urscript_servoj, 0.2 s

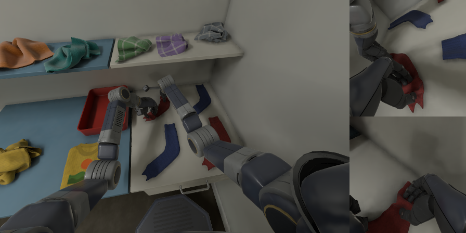R joints -15 55 -3 39 -12 -57 23, 717 -54 776, 4 0 -100, 100 -4 4, 22, tips 15 26 124, 21 64 125, 4 61 125, -12 63 122, -28 64 109. L joints -4 42 -8 62 33 -77 -48, 598 33 776, 1 -1 -100, -51 86 -2, 24, tips 14 -24 124, 21 -64 126, 4 -64 125, -12 -63 122, -28 -64 109. Torso joints 511. Base. Head -10 52. Camera 111 -17 1365, 60 -10 -79, -17 -98 0
servoj([-0.2624, 0.9549, -0.0565, 0.6835, -0.2078, -0.9914, 0.4039]) # right
rq_move(198) # right
set_thumb([0.015, 0.026, 0.124]) # right
set_index([0.021, 0.064, 0.125]) # right
set_middle([0.004, 0.061, 0.125]) # right
set_ring([-0.012, 0.063, 0.122]) # right
set_little([-0.028, 0.064, 0.109]) # right
servoj([-0.0687, 0.7273, -0.1381, 1.0859, 0.5801, -1.3471, -0.8370]) # left
rq_move(190) # left
set_thumb([0.014, -0.024, 0.124]) # left
set_index([0.021, -0.064, 0.126]) # left
set_middle([0.004, -0.064, 0.125]) # left
set_ring([-0.012, -0.063, 0.122]) # left
set_little([-0.028, -0.064, 0.109]) # left
set_torso([0.511])
set_base([0.000, 0.000, 0.0000])
set_head([-0.1741, 0.9064])

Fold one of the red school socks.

servoj([-0.2638, 0.9453, -0.0578, 0.6871, -0.2108, -0.9894, 0.4074]) # right
rq_move(217) # right
set_thumb([0.015, 0.030, 0.124]) # right
set_index([0.021, 0.060, 0.125]) # right
set_middle([0.004, 0.056, 0.125]) # right
set_ring([-0.012, 0.058, 0.122]) # right
set_little([-0.028, 0.059, 0.109]) # right
servoj([-0.0730, 0.7327, -0.1377, 1.0661, 0.5817, -1.3337, -0.8411]) # left
rq_move(216) # left
set_thumb([0.015, -0.030, 0.124]) # left
set_index([0.021, -0.058, 0.126]) # left
set_middle([0.004, -0.059, 0.125]) # left
set_ring([-0.012, -0.058, 0.122]) # left
set_little([-0.028, -0.059, 0.109]) # left
